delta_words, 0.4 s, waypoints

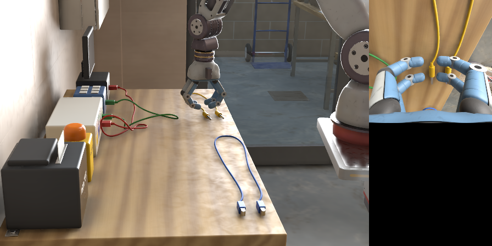R 63 513 1640, 0 100 1, 95 0 30, 22, tips 18 -19 129, 18 19 129, -18 19 129, -18 -20 129. Base. Camera 536, 0 32 95, 100 -1 0

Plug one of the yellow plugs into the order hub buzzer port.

R left 2 down 20 near 1 open 2t500499501i500501501m500501501r500500501
